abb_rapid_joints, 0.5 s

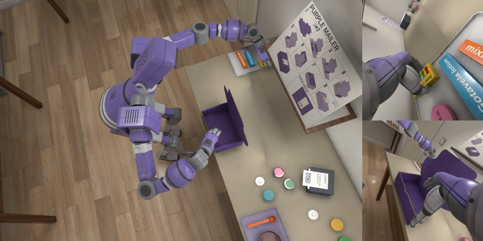R joints 42 66 5 125 105 -73 -33, 407 -220 147, 8 20 -98, 37 90 22, 96, tips 15 -12 123, 21 106 124, 4 106 125, -13 107 122. L joints 105 38 -71 39 110 -56 -90, 712 319 25, 35 13 -93, -35 94 0, 46, tips 15 -18 124, 21 -80 125, 4 -78 126, -13 -74 122. Torso joints 335. Base. Camera 512 -627 1599, -17 33 -93, 99 7 -15
T_ROB_R: MoveAbsJ [41.7,65.9,4.8,124.6,104.8,-73.1,-33.1], vmax, fine, tool0;
T_ROB_R: g_MoveTo 96.0;
T_ROB_R: Set_thumb [14.9,-12.5,122.9];
T_ROB_R: Set_index [21.2,105.6,124.1];
T_ROB_R: Set_middle [3.8,106.3,125.5];
T_ROB_R: Set_ring [-12.5,106.7,122.0];
T_ROB_L: MoveAbsJ [105.0,38.3,-71.0,38.9,109.7,-56.1,-90.3], vmax, fine, tool0;
T_ROB_L: g_MoveTo 46.0;
T_ROB_L: Set_thumb [15.1,-17.8,124.3];
T_ROB_L: Set_index [20.7,-79.5,125.4];
T_ROB_L: Set_middle [3.8,-78.1,125.5];
T_ROB_L: Set_ring [-12.6,-74.4,122.0];
Set_torso [334.9];
Set_base [0.0,0.0,0.0];

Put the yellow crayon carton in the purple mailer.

T_ROB_R: MoveAbsJ [41.5,65.8,4.8,124.6,104.7,-73.1,-33.2], vmax, fine, tool0;
T_ROB_R: Set_thumb [14.9,-12.6,123.2];
T_ROB_R: Set_index [20.9,105.4,124.3];
T_ROB_R: Set_middle [3.8,106.5,125.4];
T_ROB_R: Set_ring [-12.5,106.9,122.0];
T_ROB_L: MoveAbsJ [109.5,45.2,-73.5,52.0,108.5,-58.2,-80.1], vmax, fine, tool0;
T_ROB_L: g_MoveTo 31.0;
T_ROB_L: Set_thumb [16.1,-28.0,123.1];
T_ROB_L: Set_index [20.7,-75.6,125.2];
T_ROB_L: Set_middle [4.0,-71.7,124.2];
T_ROB_L: Set_ring [-12.6,-73.7,122.0];
Set_torso [336.1];
Set_base [-0.1,-0.1,0.0];
